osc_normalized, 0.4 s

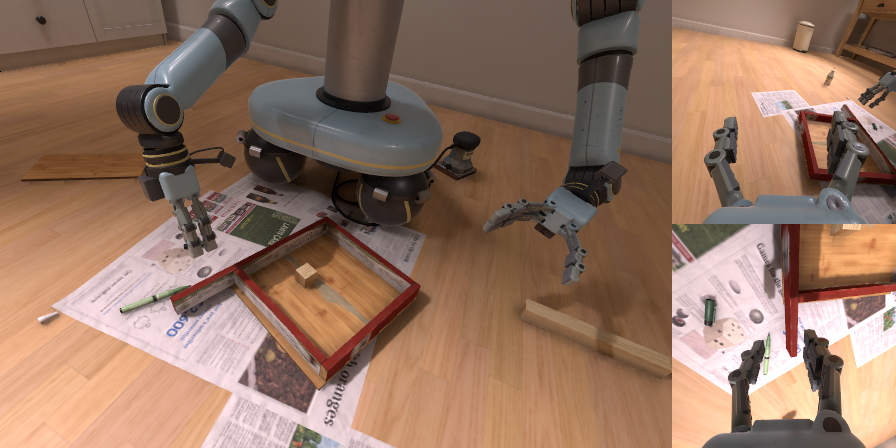R 508 -77 112, 10 24 -96, 34 90 26, 51. L 355 437 226, 90 -40 -19, -37 -91 17, 104. Camera 792 289 526, -72 -26 -64, -42 90 11

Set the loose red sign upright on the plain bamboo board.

[-0.002, 0.072, -0.129, 0.006, 0.001, 0.000, 0.02, 0.000, 0.000, 0.000, 0.000, 0.000, 0.000, -1.00]
